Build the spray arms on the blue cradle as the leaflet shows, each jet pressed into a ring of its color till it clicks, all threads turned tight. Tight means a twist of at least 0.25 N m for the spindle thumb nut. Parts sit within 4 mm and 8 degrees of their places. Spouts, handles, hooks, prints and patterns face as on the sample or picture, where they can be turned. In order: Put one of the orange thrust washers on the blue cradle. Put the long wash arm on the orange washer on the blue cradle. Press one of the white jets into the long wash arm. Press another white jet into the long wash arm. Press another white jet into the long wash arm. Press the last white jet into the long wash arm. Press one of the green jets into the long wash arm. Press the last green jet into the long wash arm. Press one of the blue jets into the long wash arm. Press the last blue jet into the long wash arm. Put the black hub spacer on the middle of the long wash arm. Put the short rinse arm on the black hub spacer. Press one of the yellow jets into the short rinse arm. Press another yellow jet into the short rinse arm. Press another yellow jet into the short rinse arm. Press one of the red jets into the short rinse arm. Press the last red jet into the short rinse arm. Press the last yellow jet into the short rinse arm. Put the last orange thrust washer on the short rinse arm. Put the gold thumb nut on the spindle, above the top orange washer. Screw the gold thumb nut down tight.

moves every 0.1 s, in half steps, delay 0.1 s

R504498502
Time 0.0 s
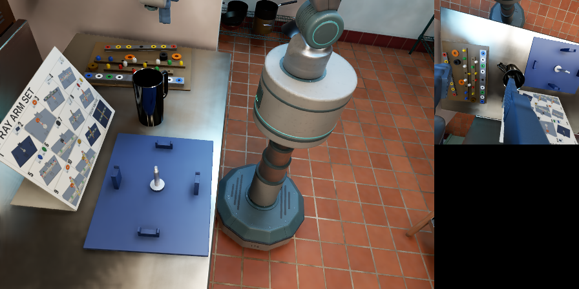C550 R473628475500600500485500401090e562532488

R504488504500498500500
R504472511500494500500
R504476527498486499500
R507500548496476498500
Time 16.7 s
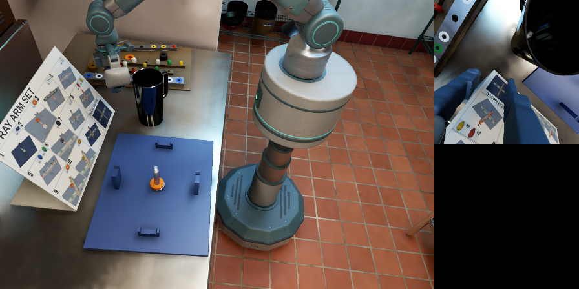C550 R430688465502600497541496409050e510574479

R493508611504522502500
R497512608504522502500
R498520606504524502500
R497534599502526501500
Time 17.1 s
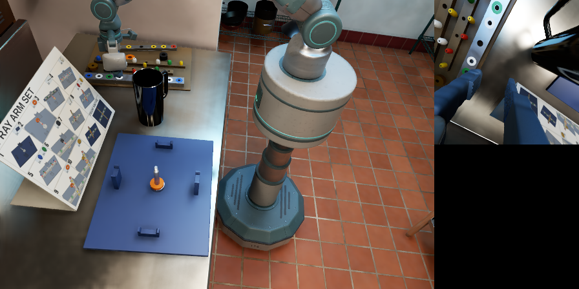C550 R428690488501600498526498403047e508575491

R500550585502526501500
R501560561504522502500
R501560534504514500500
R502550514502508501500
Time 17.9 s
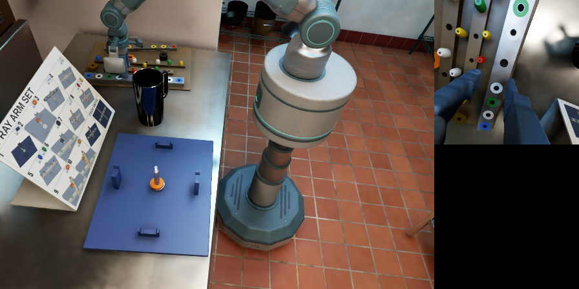C550 R427709508500600500504500400047e503586501

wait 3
R503498499
R501498498
hold
hold
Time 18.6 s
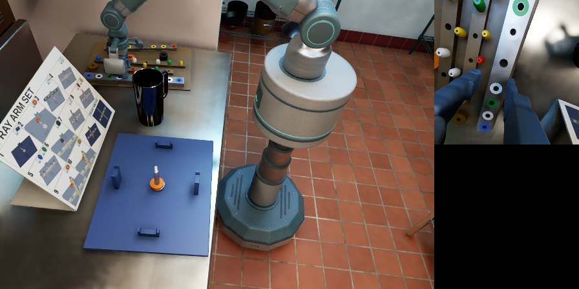C550 R427709508500600500504500400047e503587501

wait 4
R502510496500502500500
R502524492
R503532495498502499500
R503528499
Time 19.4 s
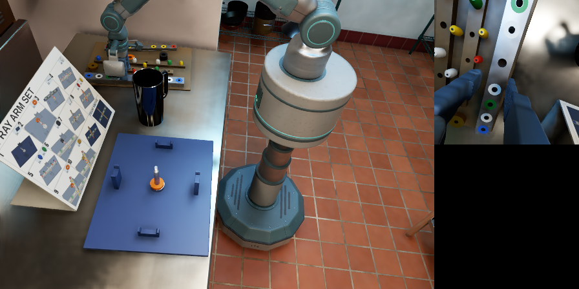C550 R427712507500600500503500400047e502589500

R503524504
R501516503
R503508504
hold
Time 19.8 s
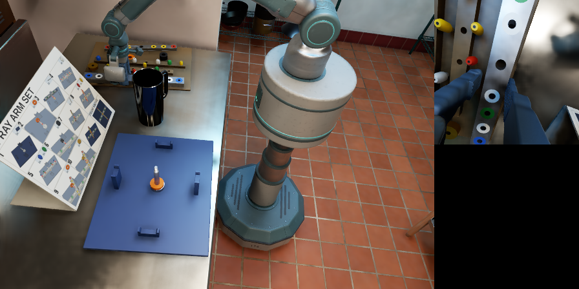C550 R426718507500600499502499400047e500593501

hold
R503496499500500500478
hold
hold
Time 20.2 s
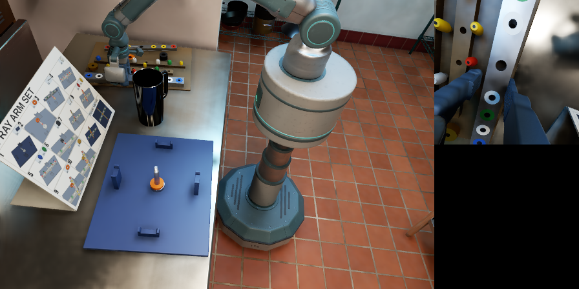C550 R427718507500600499502499400047e500593501

hold
hold
hold
R502478501
R502454501
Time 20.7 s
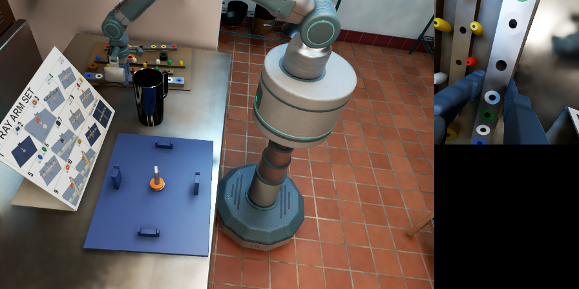C550 R427718507500600499502499400039e500593501

R503426499502498501500
R505408498
R505392494501494498500
R510386489499492497500
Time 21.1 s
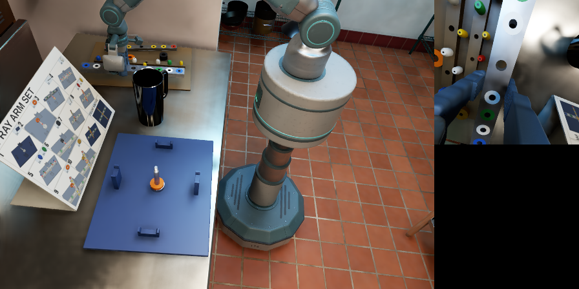C550 R427706507499600500503500400039e504584500

R514386480500490500500
R520388474500490500500
R528392463501488498500
R534402450501488498500
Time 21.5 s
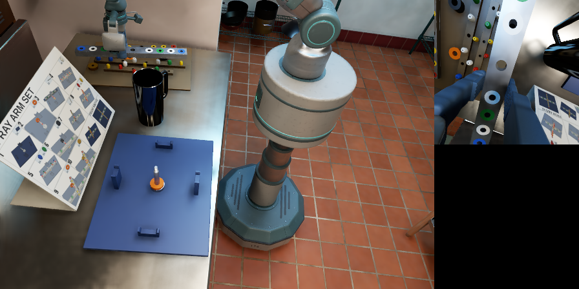C550 R430680503499600500511500401039e512569498

R544420435501490498500
R555436422501490498500
R559454413501490498500
R561466410499490497500
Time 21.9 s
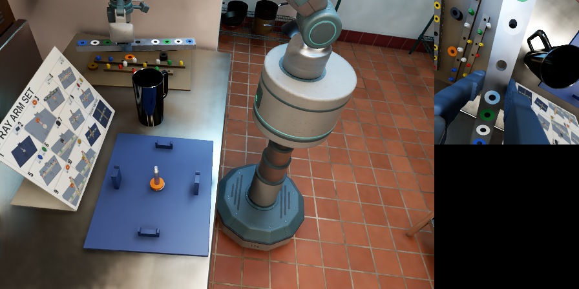C550 R439665488499600500519500402039e523556491

R562476408499490497500
R562480408499490497500
R563484406501482498500
R563486406501470498500
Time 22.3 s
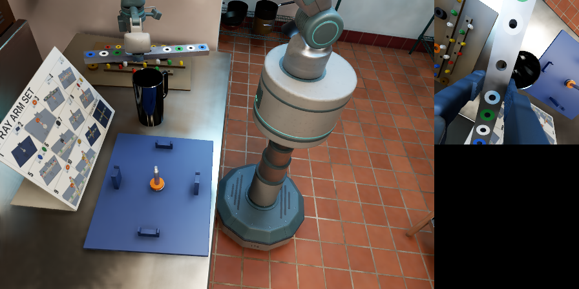C550 R452661469500600500527500404039e533548483

R561492405499452497500
R558494406499438497500
R556498407499432497500
R552498405501432498500
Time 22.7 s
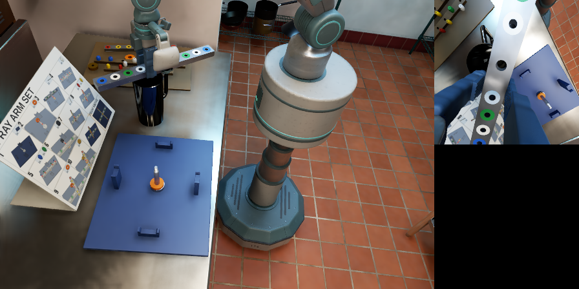C550 R464660448500600500561500421039e540544475

R545496402501440498500
R536494397498452499500
R528492395498466499500
R524492394500476500500
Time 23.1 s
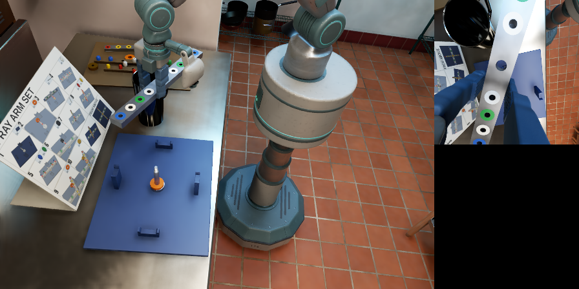C550 R473660427501600500588500452039e544544466

R519490391500480500500
R513490390500480500500
R508494390500478500500
R507506392500476500500
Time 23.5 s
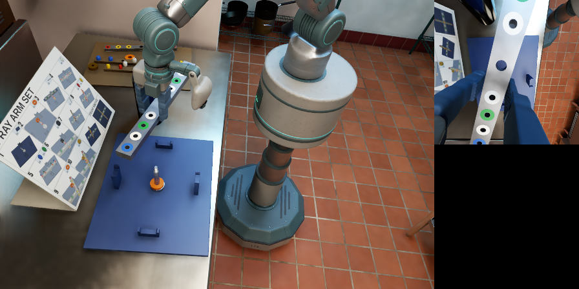C550 R476659403501600501594500466039e544549454

R507528401497474501500
R506552413497472501500
R505572437499474502500
R505584460500476500500
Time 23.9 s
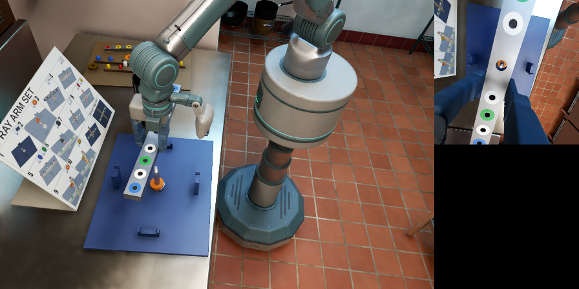C550 R477667382501600501599499486039e540559442

R503580481500482500500
R502566496499490502500
R501544503
R503526504
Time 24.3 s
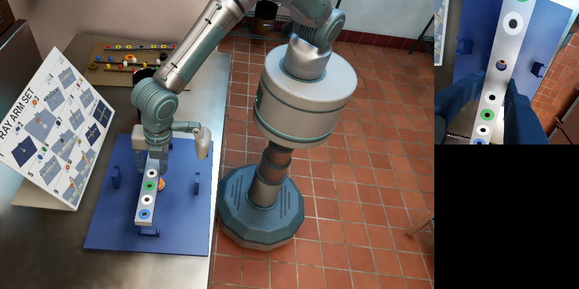C550 R477684378501600500600499497039e536569435

R503510504
hold
hold
hold
R502494501502500501500
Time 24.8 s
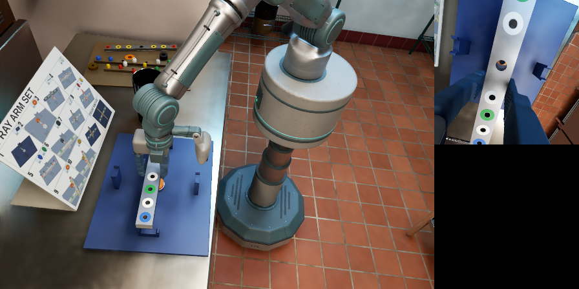C550 R477687378500600500600500497039e535571434

hold
hold
hold
hold
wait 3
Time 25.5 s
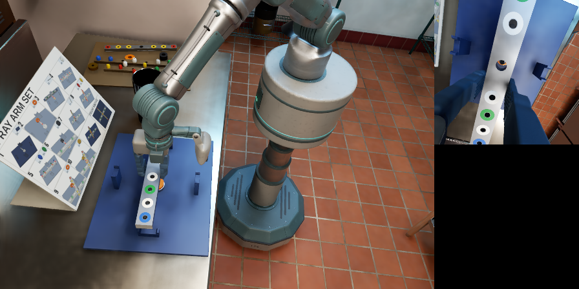C550 R477687378500600501600500497039e535571434

R503494504
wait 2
R503494504
hold
R503496504
R502510501
R500528500
R500538500
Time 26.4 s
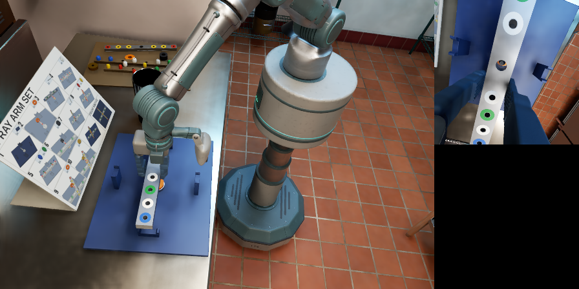C550 R477689378500600501600500497039e535571433

R502538501
R504536502
R505536503
R503544504
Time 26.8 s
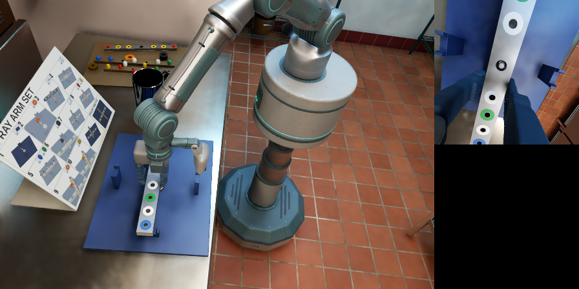C550 R477699378501600501600500497039e533576431

R503550504
R503546504
R502534501
R504522502
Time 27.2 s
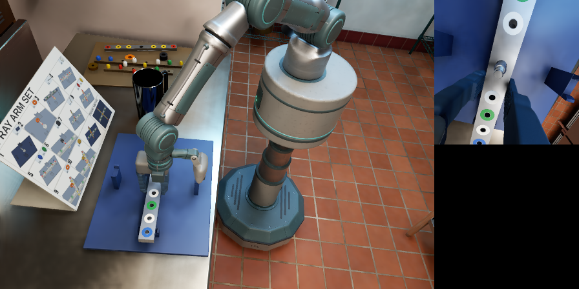C550 R477709378501600501600499497039e530583429

R503516504
hold
R501498503
hold
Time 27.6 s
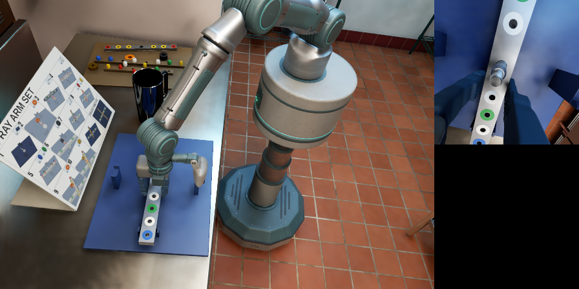C550 R477713378500600501600500497039e529585428

R504496502
hold
hold
R504498502500500500510
R504498502500500500508
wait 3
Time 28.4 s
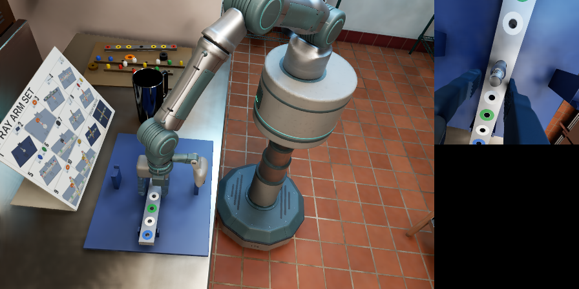C550 R477713378500600501600500497047e529586428

hold
R501486503
R501468503
R502448501
R502436501
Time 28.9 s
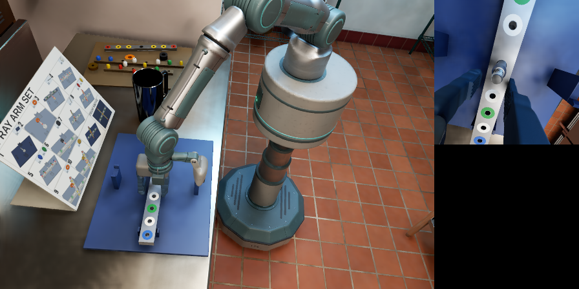C550 R477710378500600501600500497047e530584428

R504430502
R504428502
R503424504
R503420504
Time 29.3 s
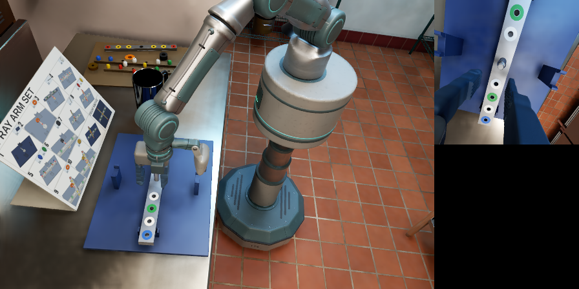C550 R477699378500600501600500497047e533576431

R503410508499498497500
R505400516
R507396530499498497500
R511400548497496496500
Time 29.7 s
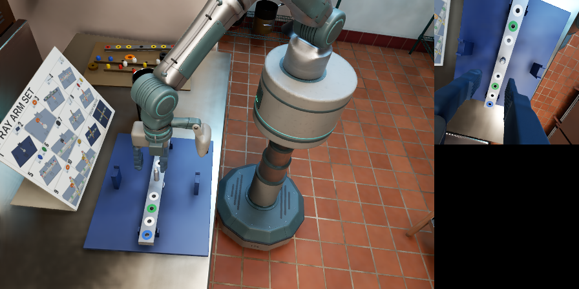C550 R477678380501600500600499498047e537566437

R515416568
R519438588499498497500
R521462600500498496500
R521480605500496496500
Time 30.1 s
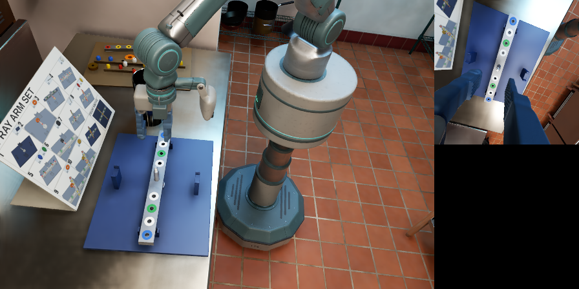C550 R480661393503600498600497500047e543553448

R519494608499496497500
R520500611499498497500
R520502611499498497500
R518502610
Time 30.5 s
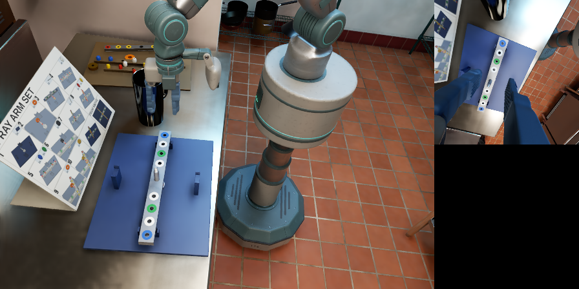C550 R483659415505600497600495503047e548544461

R514500610501498498500
R512500609500500496500
R511500611500500496500
R507500611499500497500
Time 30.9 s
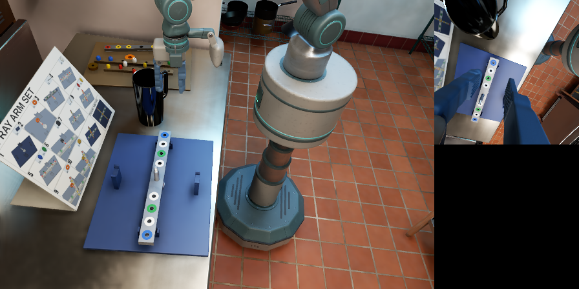C550 R486660438507600496600493504047e551538472

R502498611499500497500
R498500611500500496500
R492502610500498496500
R485504609
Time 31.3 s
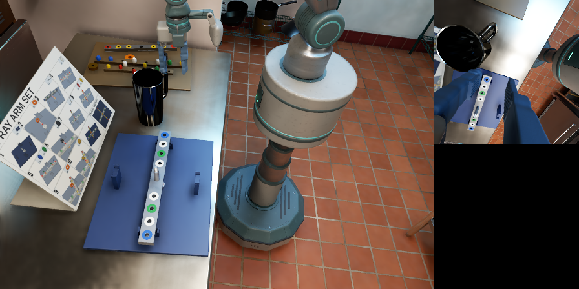C550 R486660462510599494599491504047e552536482

R479506608501500498478
R475506608501502498500
R471508606501502498500
R467510605501500498500
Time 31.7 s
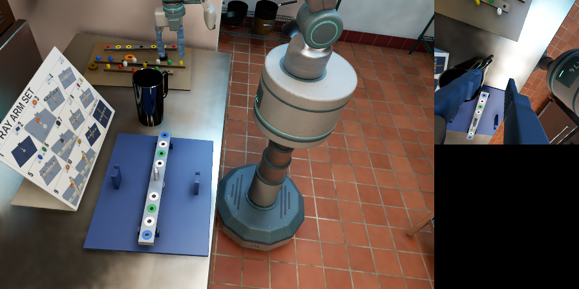C550 R482662484512599493599489504047e548538491

R467518602501500498500
R464528598
R468544591499500497500
R472564578
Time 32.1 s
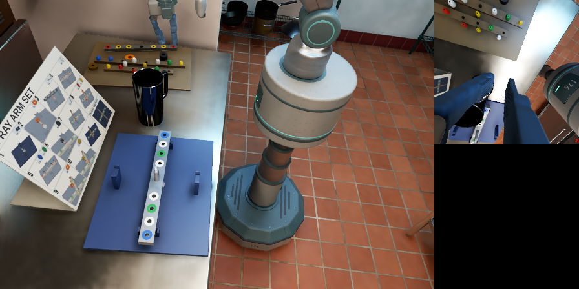C550 R475666506513599492599487504025e540543500

R477582563501502498500
R483592547500502500500
R490598533500502500500
R495598520500500500500
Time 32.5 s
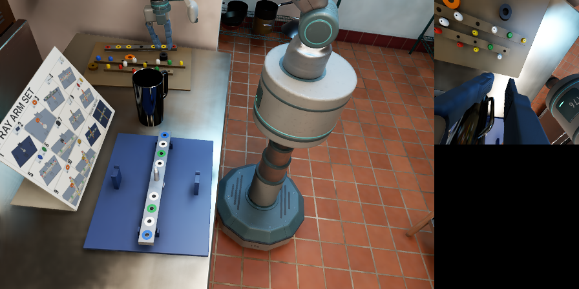C550 R470680519515598491599485503025e528554509

R497590510500500500500
R498574504500500500500
R502554501
R503536499
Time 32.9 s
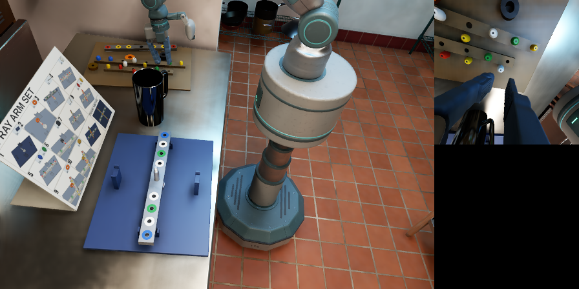C550 R468701523516598490599484503025e518565513

R503520499
hold
R501500498
hold
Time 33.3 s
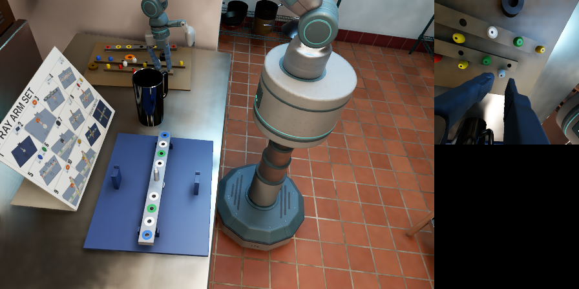C550 R468707523516598490599484503025e515569514

hold
hold
hold
R502498496
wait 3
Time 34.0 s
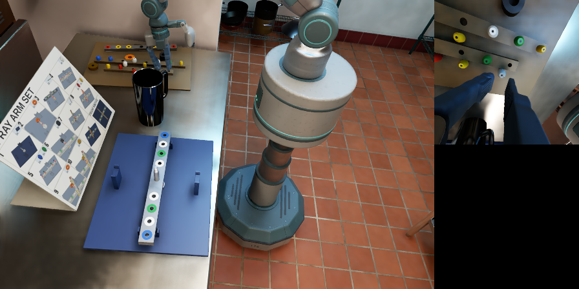C550 R468707523516598490599484503025e515569514

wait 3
R504510497
R504522496
R504530496
R502528496500502500500
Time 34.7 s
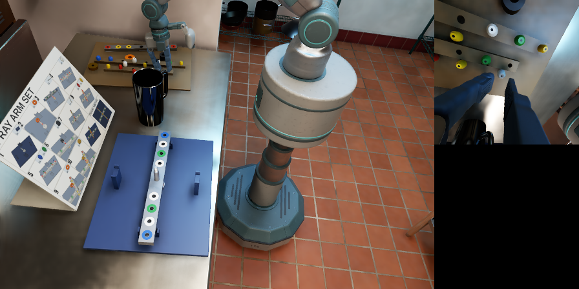C550 R468709523516598490599484503025e514570514

R499520497
R498514499500500500500
R498506499
hold
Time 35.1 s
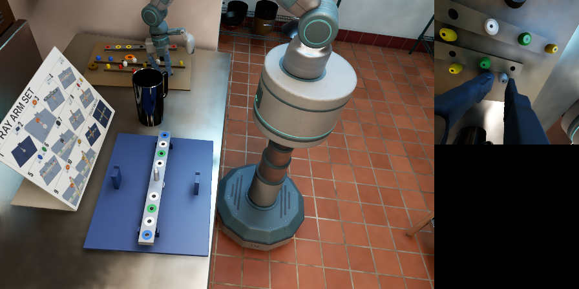C550 R468715522517598490599484503025e512574514

hold
R503498499500500500487
hold
hold
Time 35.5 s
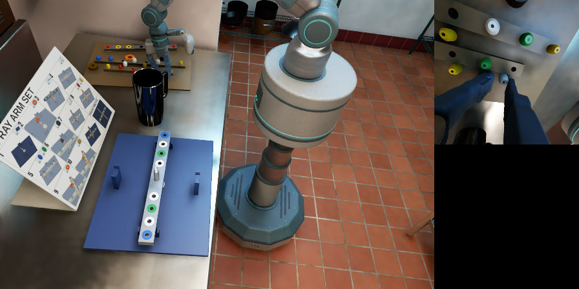C550 R468715522517598490599484503025e511575514

hold
hold
hold
R503478499500500500495
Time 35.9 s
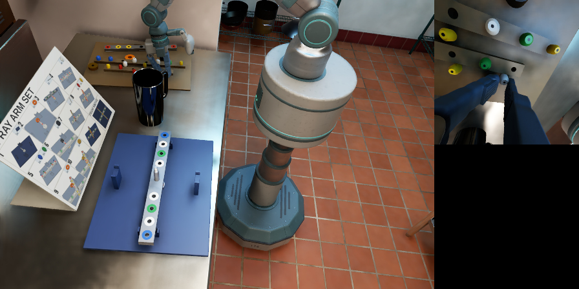C550 R468715522517598490599484503016e511575514

R503454499
R504426497
R503406495
R503394490
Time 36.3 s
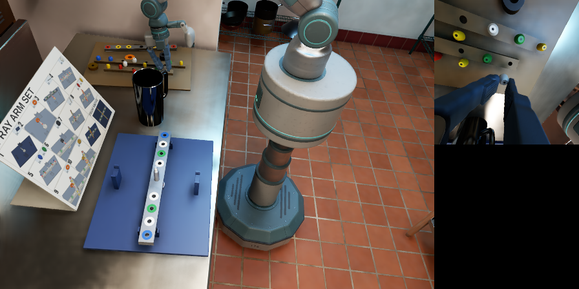C550 R468705522516598490599484503016e515569513

R505390485
R508392475500502500500
R511394465
R515402452
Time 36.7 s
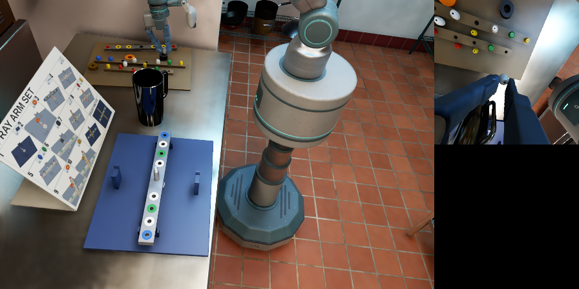C550 R469682518516598490599485502015e526555509

R519410440
R523426424499502497500
R525444410
R528468400
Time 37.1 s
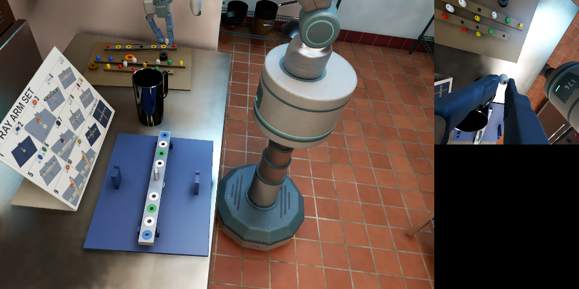C550 R473665504516598490599484501015e537545501

R531486395
R532498393
R529502394
R527504393497502501500
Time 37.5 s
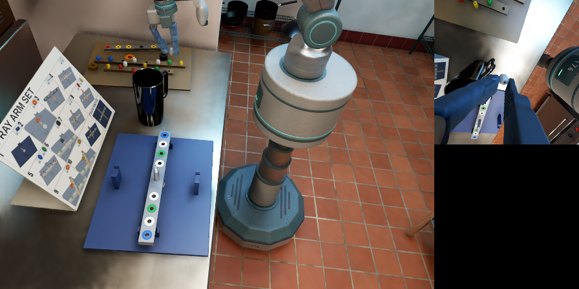C550 R479662482517598490599483501015e543541492

R523504393
R521506392
R519506391
R516508392
